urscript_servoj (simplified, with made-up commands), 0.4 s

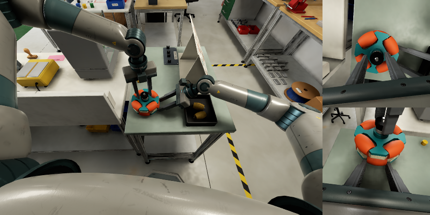R joints 59 31 -79 106 -92 46 -34, 518 73 25, -8 76 -64, 100 10 0, 55. L joints 108 34 -118 120 -85 68 109, 512 155 106, 0 0 -100, 47 -89 0, 50. Torso joints 757. Base. Head 8 56. Camera 127 11 590, 55 8 -83, 15 -99 0
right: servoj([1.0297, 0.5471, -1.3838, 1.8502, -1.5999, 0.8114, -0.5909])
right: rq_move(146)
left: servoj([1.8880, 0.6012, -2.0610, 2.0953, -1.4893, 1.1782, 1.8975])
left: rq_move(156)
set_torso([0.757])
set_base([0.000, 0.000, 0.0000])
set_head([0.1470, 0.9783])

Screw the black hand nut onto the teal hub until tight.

right: servoj([1.0299, 0.5471, -1.3835, 1.8497, -1.5984, 0.8122, -0.5920])
right: rq_move(165)
left: servoj([1.9043, 0.5930, -2.0822, 2.0990, -1.4874, 1.1594, 2.8715])
set_base([0.000, 0.000, -0.0002])
